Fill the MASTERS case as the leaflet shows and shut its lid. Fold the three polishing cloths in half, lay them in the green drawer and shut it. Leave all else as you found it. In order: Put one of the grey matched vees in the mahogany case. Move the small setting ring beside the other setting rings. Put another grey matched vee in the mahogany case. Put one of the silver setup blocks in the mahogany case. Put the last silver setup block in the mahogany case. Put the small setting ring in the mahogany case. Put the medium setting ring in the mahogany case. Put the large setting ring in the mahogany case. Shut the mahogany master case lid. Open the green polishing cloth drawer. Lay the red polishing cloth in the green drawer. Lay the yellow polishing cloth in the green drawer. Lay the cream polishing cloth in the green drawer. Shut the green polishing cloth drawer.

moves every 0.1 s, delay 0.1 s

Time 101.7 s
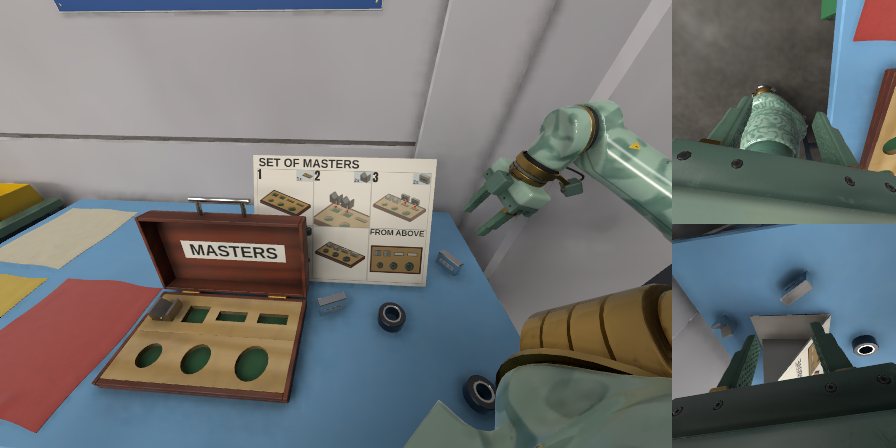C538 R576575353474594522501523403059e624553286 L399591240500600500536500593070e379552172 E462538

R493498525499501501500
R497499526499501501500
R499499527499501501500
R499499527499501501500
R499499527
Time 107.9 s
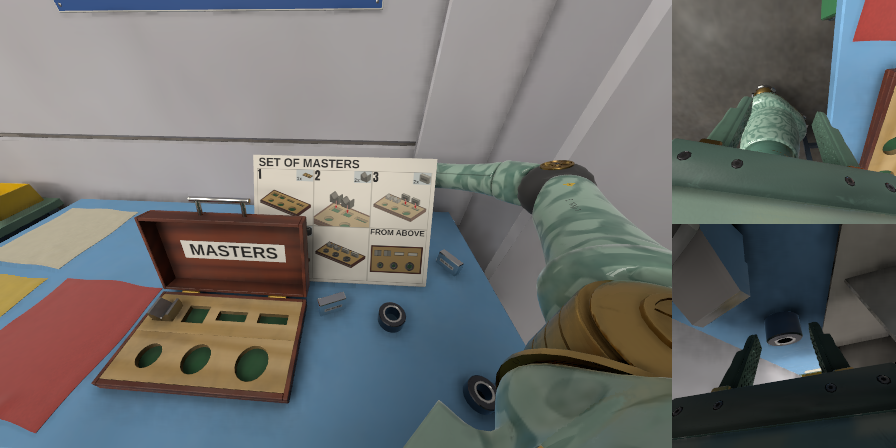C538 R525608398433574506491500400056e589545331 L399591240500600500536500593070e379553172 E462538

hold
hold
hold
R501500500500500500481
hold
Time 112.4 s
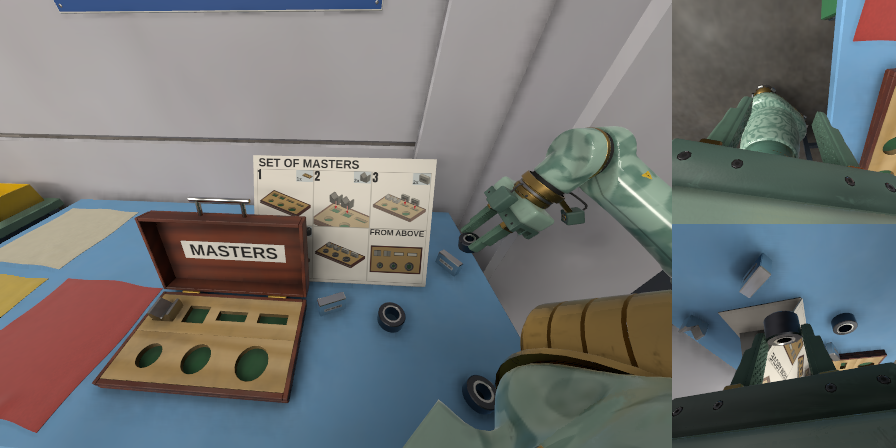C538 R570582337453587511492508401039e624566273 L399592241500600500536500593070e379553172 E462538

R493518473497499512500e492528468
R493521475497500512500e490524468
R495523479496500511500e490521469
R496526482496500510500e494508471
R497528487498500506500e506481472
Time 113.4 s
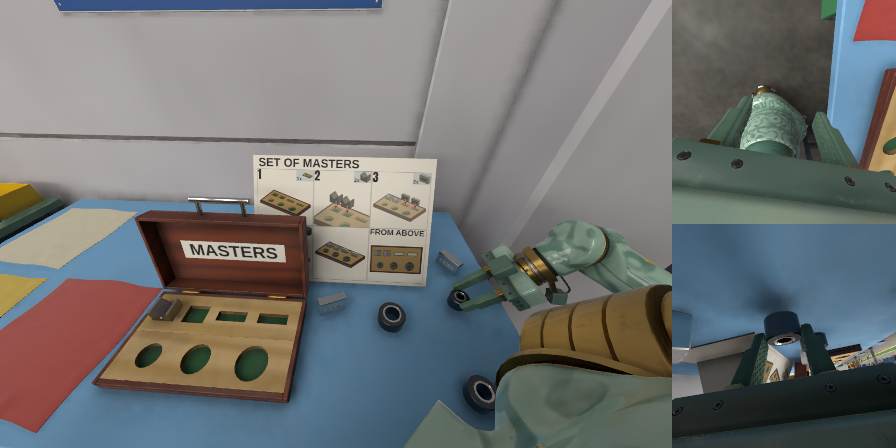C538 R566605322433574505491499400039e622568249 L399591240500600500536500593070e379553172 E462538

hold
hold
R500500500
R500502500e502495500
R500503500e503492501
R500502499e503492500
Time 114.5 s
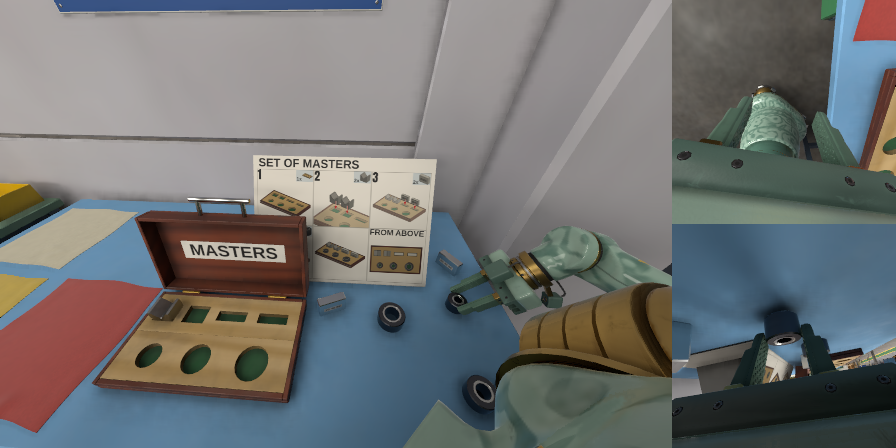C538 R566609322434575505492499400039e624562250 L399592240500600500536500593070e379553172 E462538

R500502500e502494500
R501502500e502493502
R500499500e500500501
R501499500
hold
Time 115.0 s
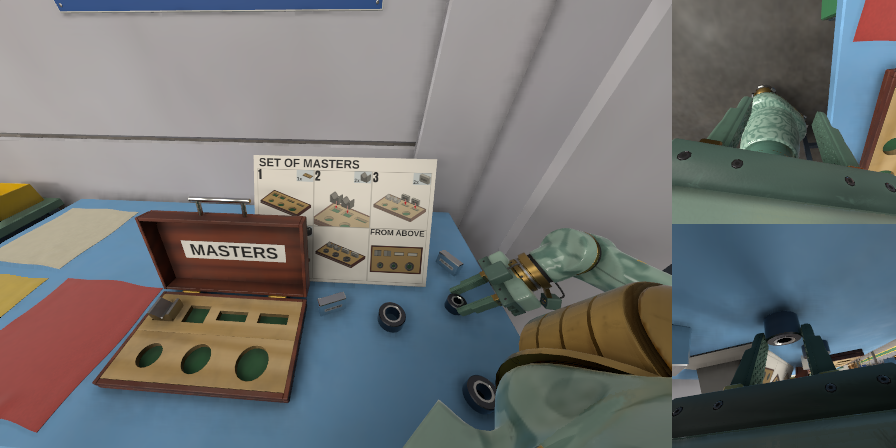C538 R566610322434575505491500400039e625561250 L399592241500600500536500593070e379553172 E462538

hold
hold
hold
R500500499500500500517
hold
hold
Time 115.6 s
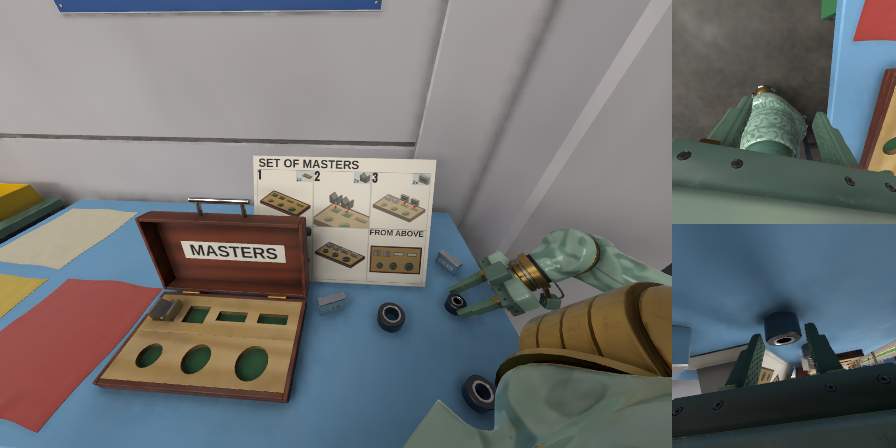C538 R566610322434575505491500400056e625561250 L399592241500600500536500593070e379553172 E462538

hold
R501499500500500500496
hold
R500500500
hold
R500499500500500500504
R502490500e502492500
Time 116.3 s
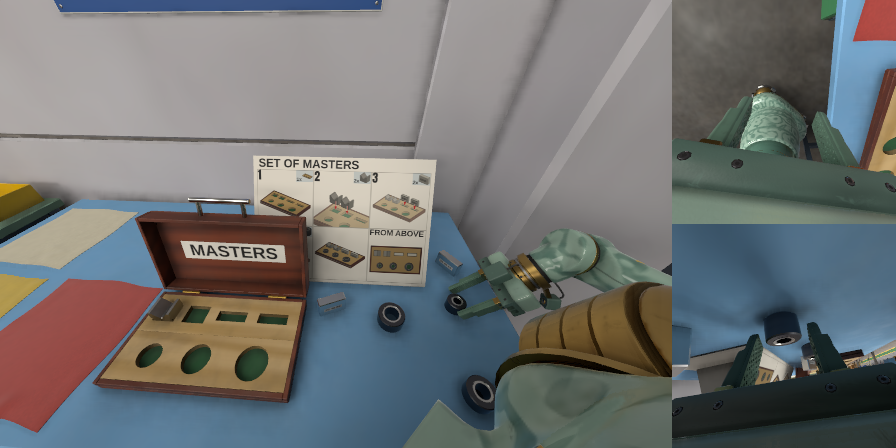C538 R566610322434575505491500400052e625561250 L399592241500600500536500593070e379553172 E462538

R504480500e504482501
R505472501500500499500e504480502
R506469504501500497500
R505470509502499494500
R505472515503499491500
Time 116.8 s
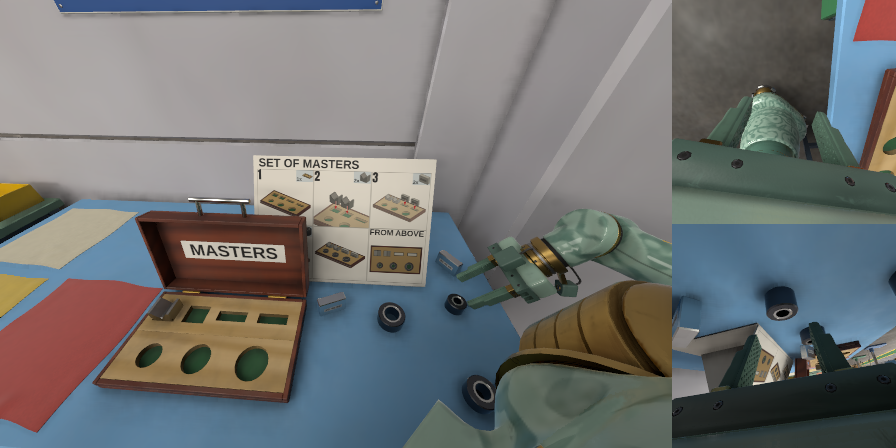C538 R569597324437577506491501400056e627551252 L399592241500600500536500593070e379553172 E462538

R504475520503500490500
R504477523503500490500
R504478526503500490500e502487529
R504481528503500490500e500488532
R504484529503500490500e499488531
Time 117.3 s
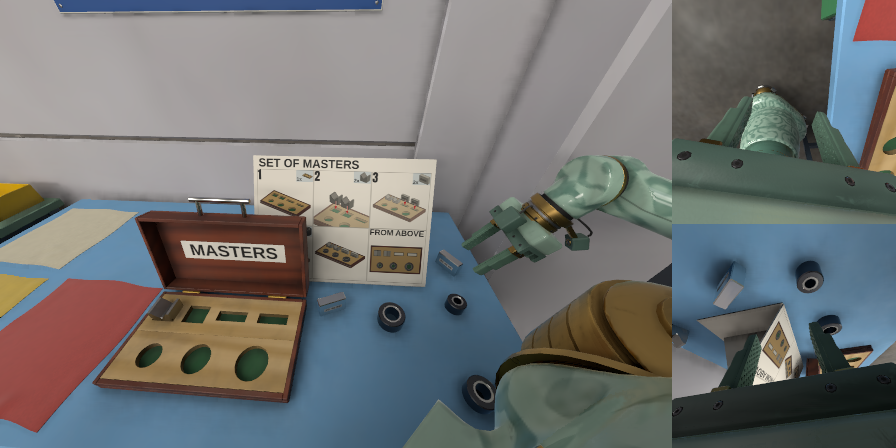C538 R571584334450586510493507401056e628544263 L399592241500600500536500593070e379553172 E462538

R503486531504499489500
R502490532504499490500
R502493533503500493500
R502495534502500496500
R501496534501499498500
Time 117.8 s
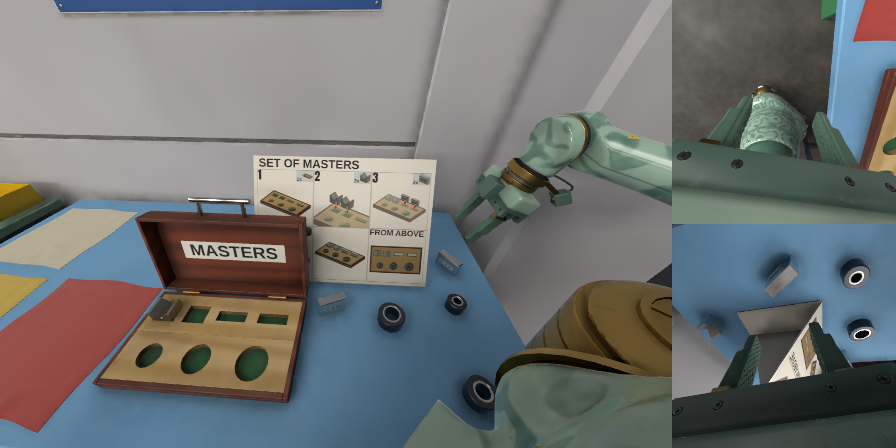C538 R572578351466593514495514401056e626537281 L399592241500600500536500593070e379553172 E462538

R500497534501499498500
R499497534502499498500
R498498534502499499500
R498498534502499499500
R497498534
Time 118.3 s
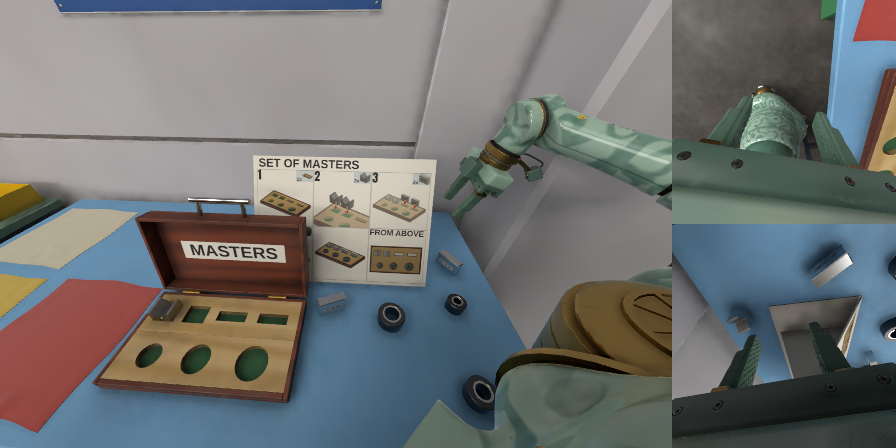C538 R571576372469594515498515401056e619536301 L399592241500600500536500593070e379553172 E462538

R495499533501499499500
R491500531500497499500
R488502530499494499500
R487507527497492499500
R486514523495490500500
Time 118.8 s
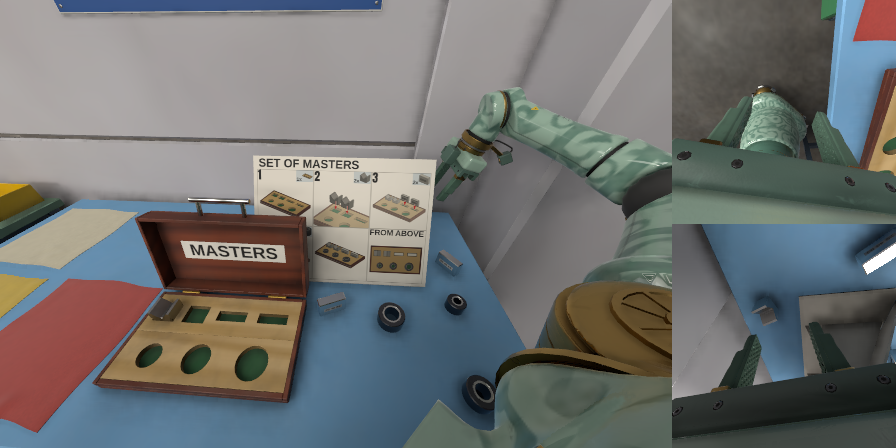C538 R567576388469594513504514401056e610539314 L399592241500600500536500593070e379553172 E462538

R485520519494489500500
R485523516495489500500
R486524514495490501500e469505521
R486525512495491500500
R488520510497493500500
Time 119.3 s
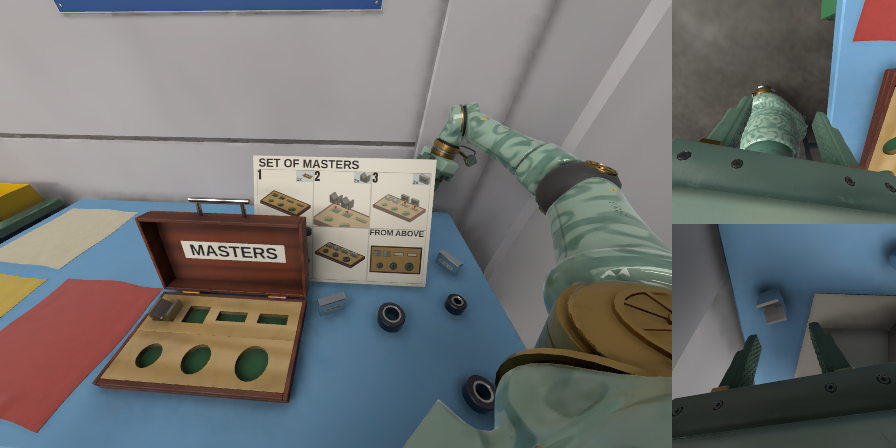C538 R559587398467594496523504403056e592544329 L399592241500600500536500593070e379553172 E462538

R491515506498495500500
R496508503499497500500
hold
hold
R499502500
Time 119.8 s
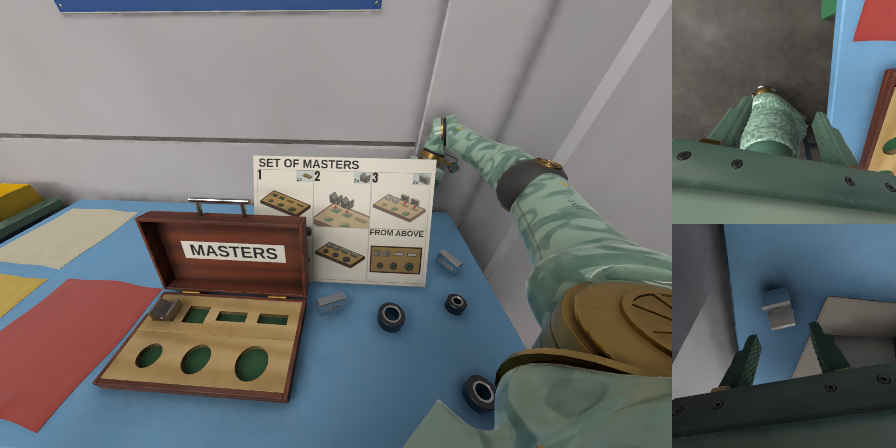C538 R555594401467594489532500405056e582546335 L399592241500600500536500593070e379553172 E462538

R497506500500500500497
R496510500
R495513500
R496514500
R497514499500499500496
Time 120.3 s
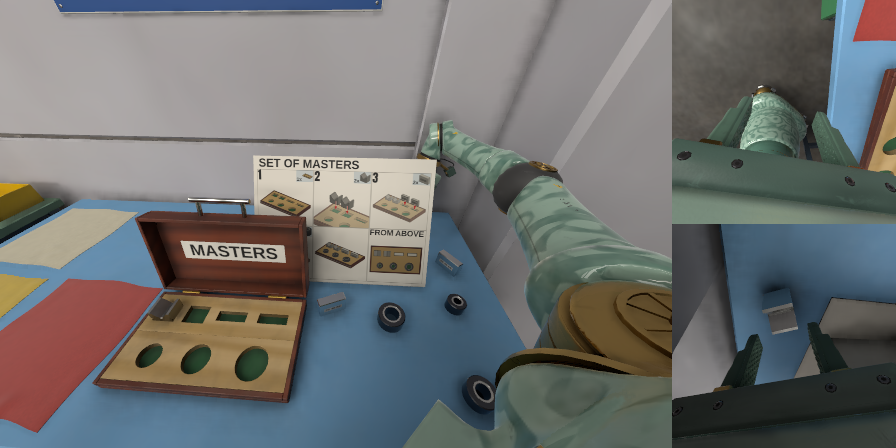C538 R553599401468594489532500405053e580548335 L399592241500600500536500593070e379553172 E462538

R498514499
R499514500
R500511500
R500507499
hold
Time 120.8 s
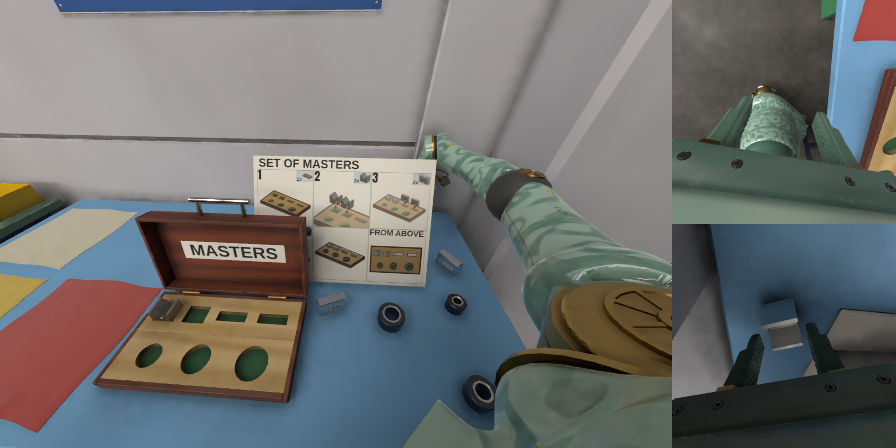C538 R552606401468594489532500405049e579551335 L399592241500600500536500593070e379553172 E462538

hold
R500500500
hold
hold
R501499499500500500490
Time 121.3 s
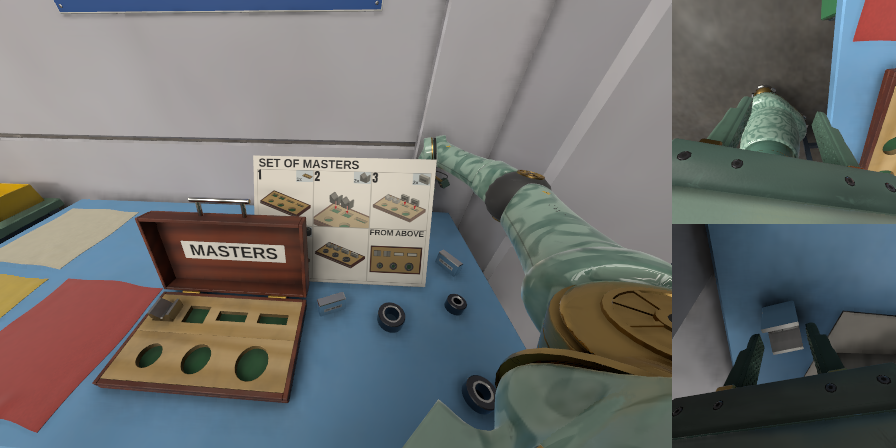C538 R552607401468594489532500405049e579551335 L399592241500600500536500593070e379553172 E462538

hold
hold
R500500500
R500500500500500500484
hold
R500499500500500500490
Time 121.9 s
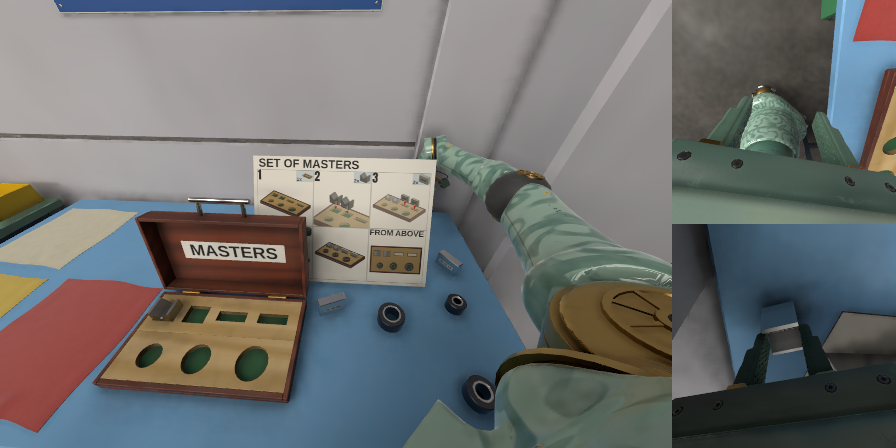C538 R552607401468594489532500405035e579551335 L399592241500600500536500593070e379553172 E462538

R500499500501500500490
R500499500501500500490
R500499499500500500500
hold
hold
hold
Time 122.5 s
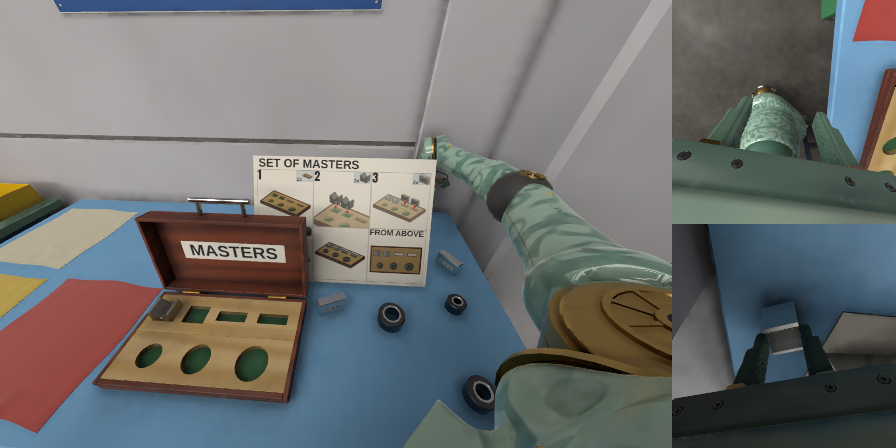C538 R552607401468594489532500405036e580551335 L399592241500600500536500593070e379553172 E462538

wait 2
R500492498
R500483497
R501474495
R503467493
R505466491502503500500
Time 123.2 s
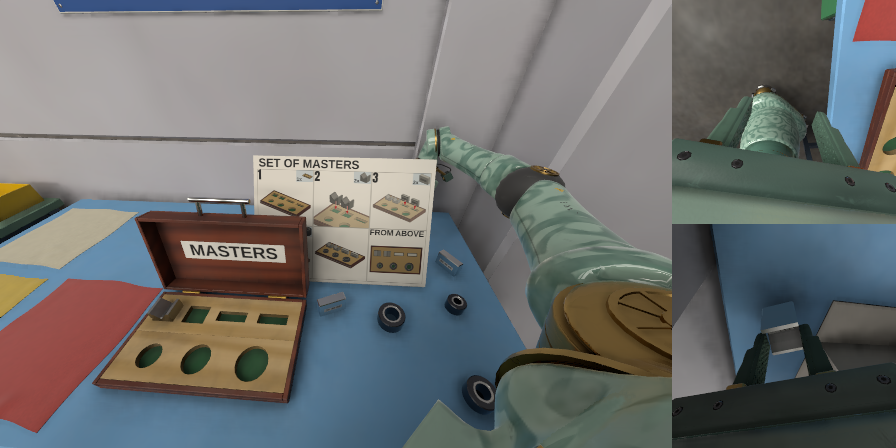C538 R553598399468594489533500405036e584547334 L399592241500600500536500593070e379553172 E462538

R507468490503506500500
R512470490504508500500
R516472489505509500500
R518474488506510500500
R520477487505510500500
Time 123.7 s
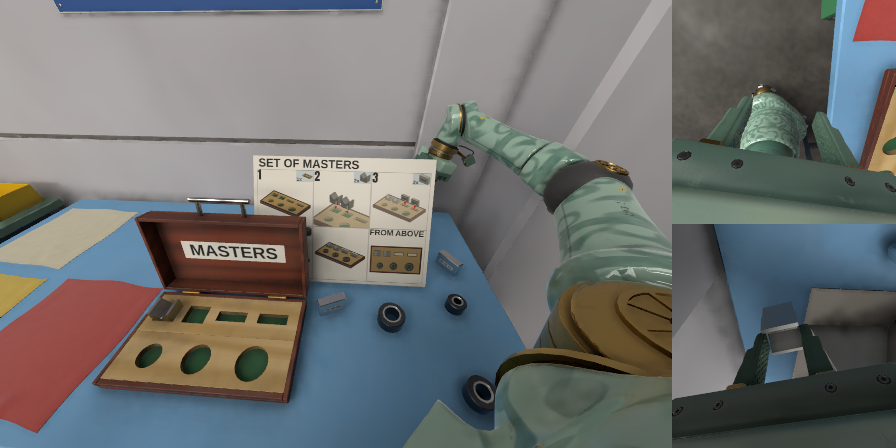C538 R559584394468595501520507402036e596543327 L399592241500600500536500593070e379553172 E462538

R522480485505510500500
R523483483505511500500
R521489479504509500500
R517494475503506501500
R512498471501504501500
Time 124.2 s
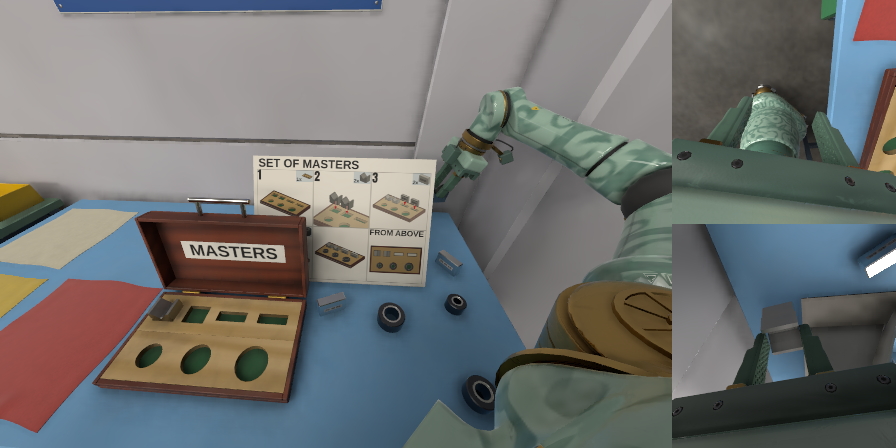C538 R570576385470594515501516401036e611539312 L399592241500600500536500593070e379553172 E462538

R507500468499502501500
R503500466499501501500e515500474
R501500466499501502500e514499472
R500500466e512498473
R500501466498500501500e511499473
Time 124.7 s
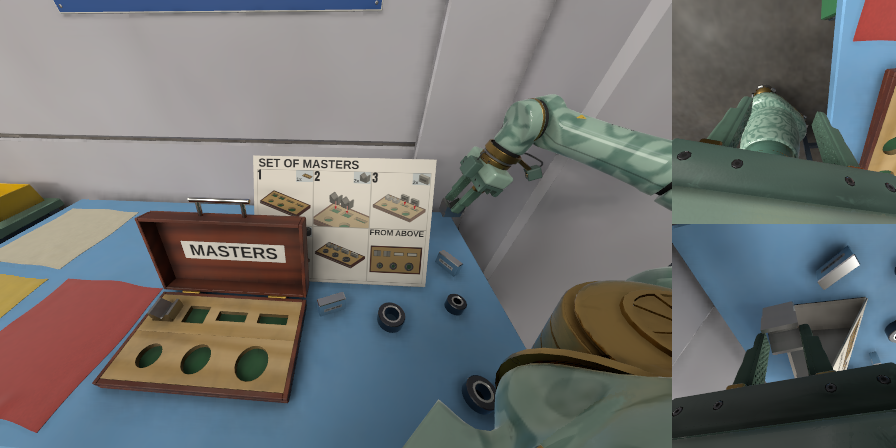C538 R573576368469594516497516401036e621536296 L399592241500600500536500593070e379553172 E462538

R500501466498501501500e510501473
R500501466
R501501466498500501500
R503502466497498501500
R505504467495496501500
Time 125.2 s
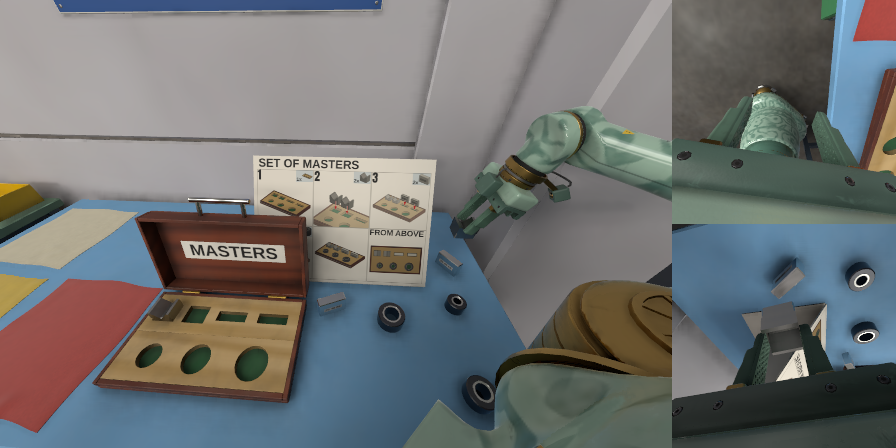C538 R573578350467594514496513401036e626536281 L399592241500600500536500593070e379553172 E462538

R505505466494494501500
R505507466493493500500e502499481
R506507467493494500500
R505506474495495500500
R504504482496496500500
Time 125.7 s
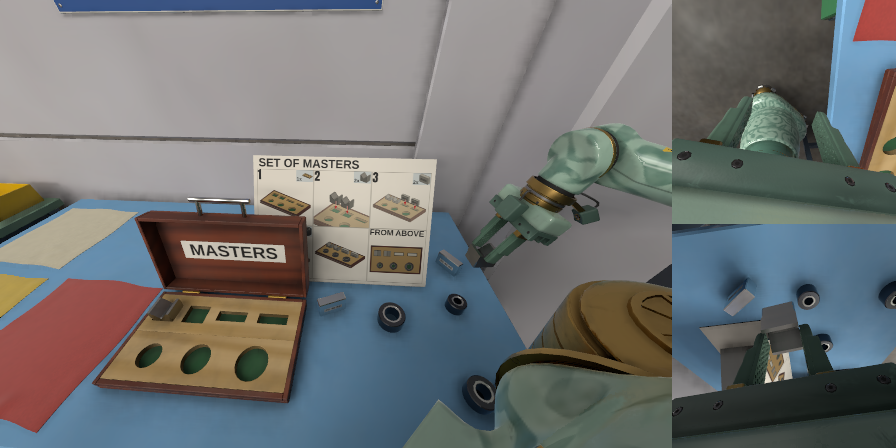C538 R576582331466594499507502400036e628534267 L399592241500600500536500593070e379553172 E462538

R502501491
hold
hold
hold
B501506496
B502517489
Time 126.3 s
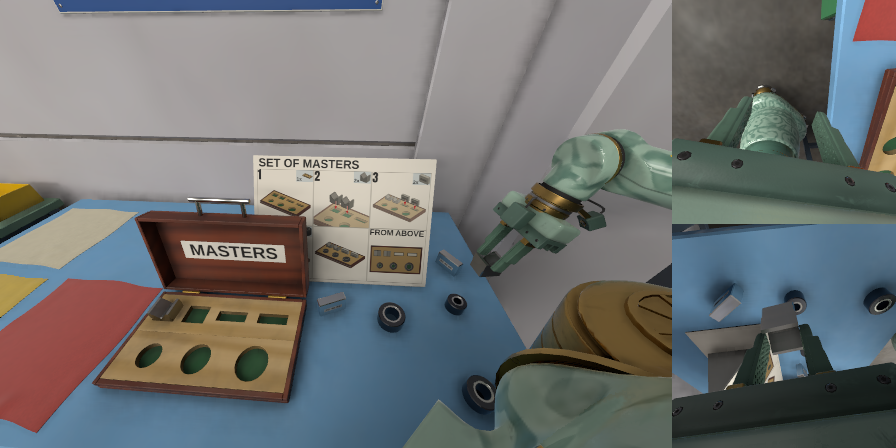C538 R576583328466594497509500400036e628534266 L399592241500600500536500593070e379553172 E462538

B504529480
B505540473
B507548468
B508554464
B509558461
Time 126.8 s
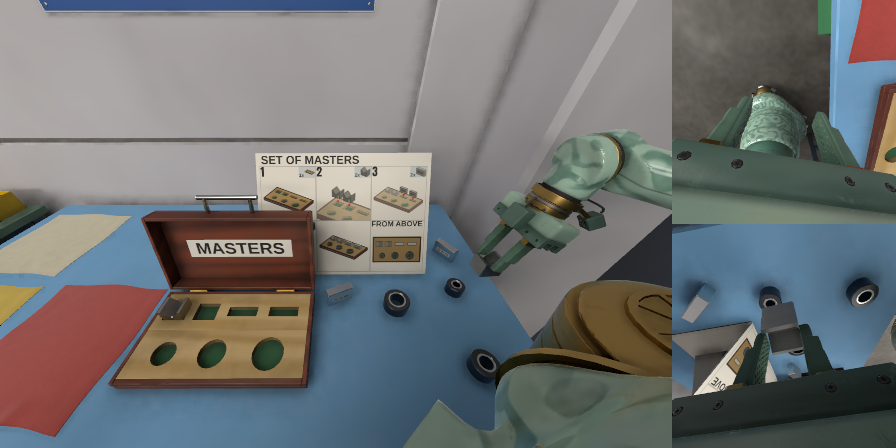C538 R576583329466594497509500400036e626534262 L399592241500600500536500593070e375553173 E462538

B509560459
B509559460
B508556462
B507551466
B506543471
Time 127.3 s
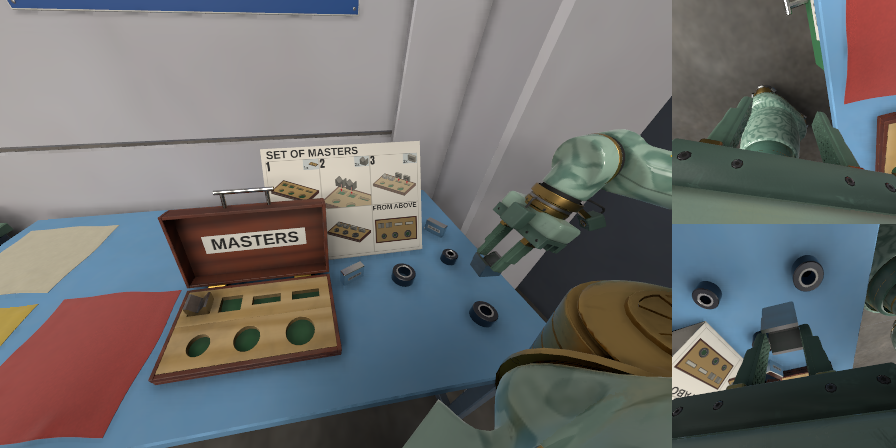C538 R576583329466594497509500400036e628534266 L399592241500600500536500593070e379553172 E462538

B505533478
B503522485
B501510493
hold
hold
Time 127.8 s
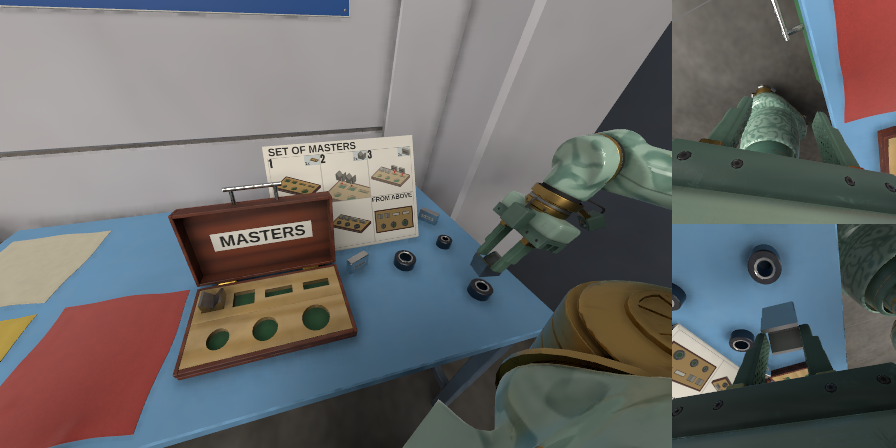C538 R576583329466594497509500400036e628534266 L399592241500600500536500593070e380553172 E462538

hold
hold
hold
hold
R490500501500499499500
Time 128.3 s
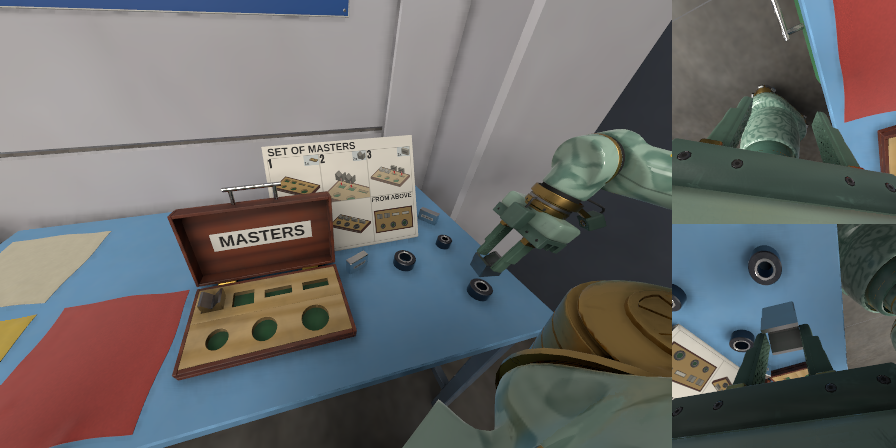C538 R576583329466594497509500400036e628534266 L399592241500600500536500593070e379553172 E462538

R478501502500497499500
R467502504501496498500
R460503505501495497500
R456503505501495497500
R456503505501495498500e488508546
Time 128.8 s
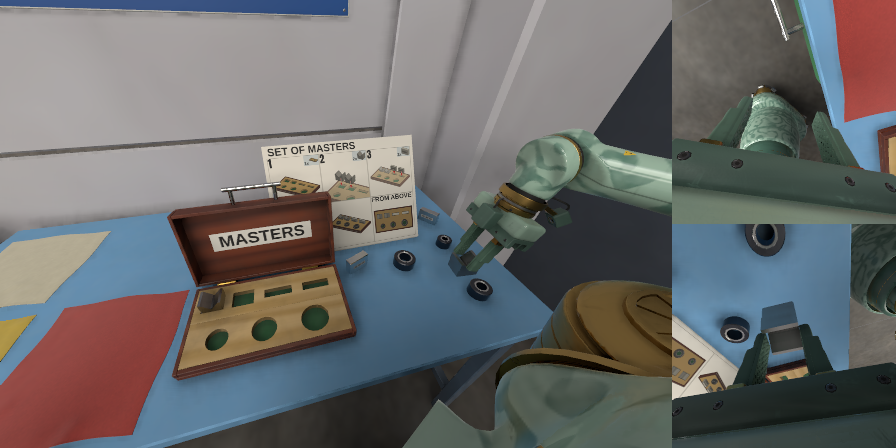C538 R560585331471596495515500401036e625535283 L399592241500600500536500593070e379553172 E462538

R456503504501495498500
R455503503501494498500
R455503503501494497500
R456502503501495497500
R456502503501495498500
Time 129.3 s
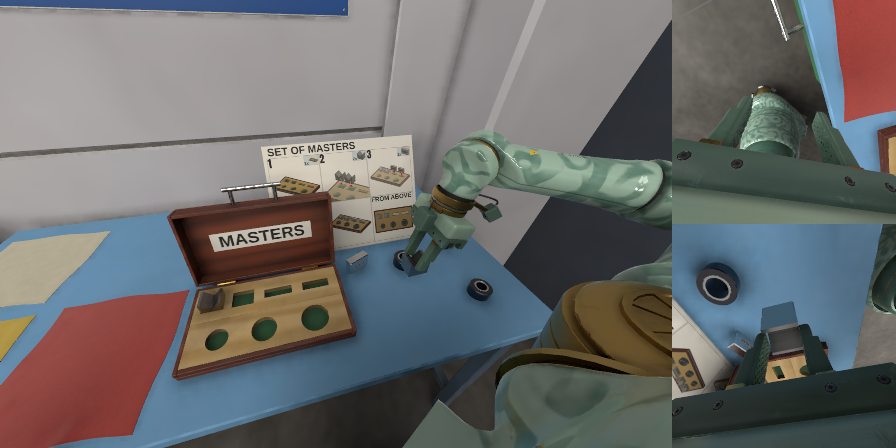C538 R538587333476597494525500403036e617538304 L399592241500600500536500593070e379553172 E462538

R456502502501495498500
R455502500500497500500
R454502497499500503500
R455501493499502505500
R455500490499503505500e465505522
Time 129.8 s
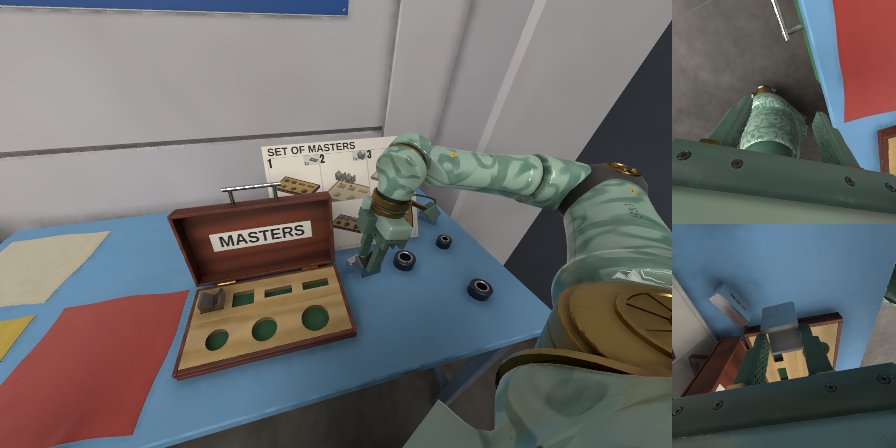C538 R514589333478597493530500405036e597544326 L399592240500600500536500593070e379553172 E462538

R455500488499503505500
R456500487499502505500
R456501487499502504500
R455501489499502504500
R455502492499502504500
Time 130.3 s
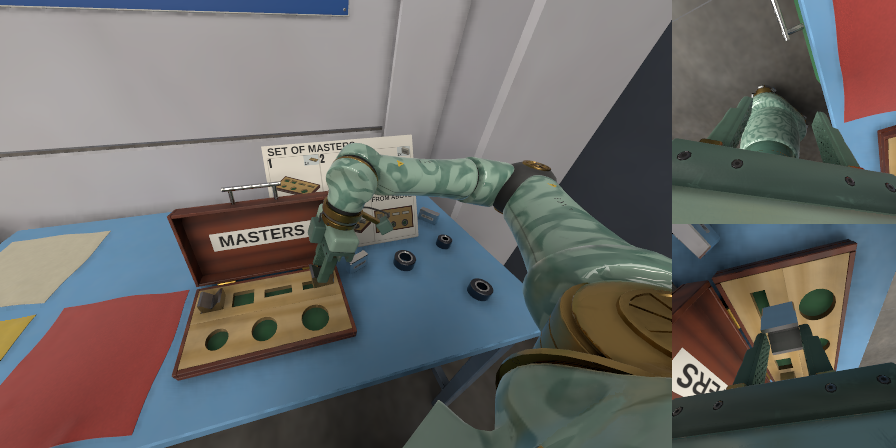C538 R486590326470595492526500403036e572549338 L399592240500600500536500593070e379553172 E462538

R455503495
R455504497
R455505497
R455506498
R457507500
